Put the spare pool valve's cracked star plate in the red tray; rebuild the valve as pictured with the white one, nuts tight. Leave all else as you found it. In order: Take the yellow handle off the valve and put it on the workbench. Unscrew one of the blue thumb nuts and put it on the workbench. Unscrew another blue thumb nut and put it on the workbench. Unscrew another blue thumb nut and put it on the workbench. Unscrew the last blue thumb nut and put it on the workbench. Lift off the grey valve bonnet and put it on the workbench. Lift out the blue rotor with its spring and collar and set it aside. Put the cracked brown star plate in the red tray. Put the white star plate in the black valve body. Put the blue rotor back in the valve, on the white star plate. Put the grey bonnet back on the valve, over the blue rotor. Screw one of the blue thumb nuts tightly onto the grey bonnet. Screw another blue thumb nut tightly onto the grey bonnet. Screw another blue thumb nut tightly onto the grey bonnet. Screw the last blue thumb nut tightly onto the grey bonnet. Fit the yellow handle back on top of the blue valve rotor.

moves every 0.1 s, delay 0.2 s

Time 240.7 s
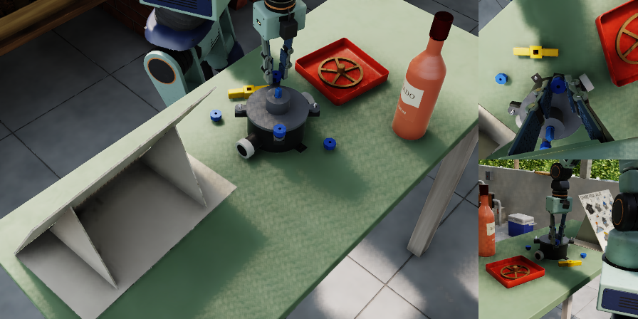C550 R517724499500600501593500536025e480591546

R500501500500555500500
R500501500500555500500
R500501500500555500500
R500501500500555500500
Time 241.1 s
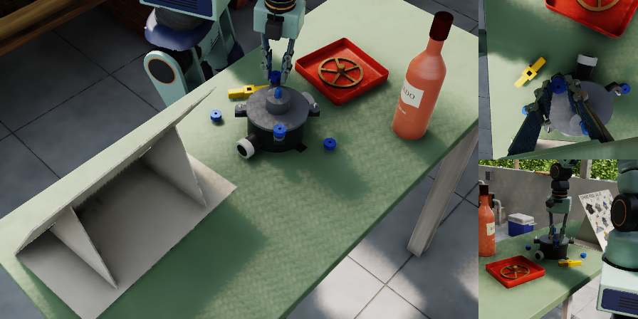C550 R518724499500600501591500459025e484590548

R500501499500554500500
R500501499500555500500
R500501499499555500500e504500503
R500501499499555500500
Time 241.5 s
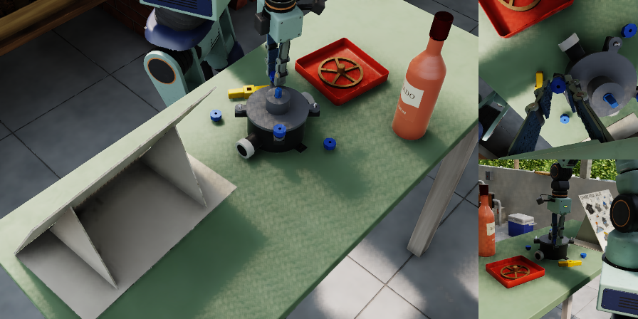C550 R518724499500600501534501406025e487590550

R499501499500555500500
R499501498500554500500
R499501498499555500500
R498501499499554500500
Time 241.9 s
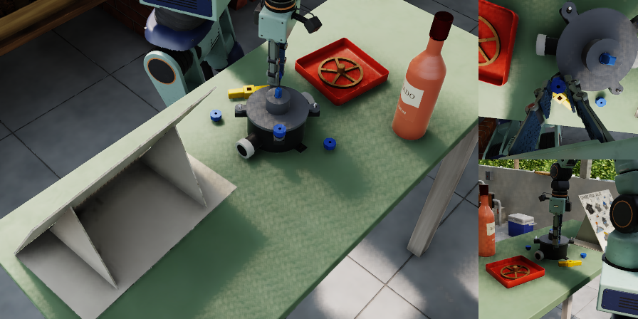C550 R518724499500600501455501411025e490590551

R498501499500554500500
R498501499500555500500
R498501499499555500500
R498501499499555500500
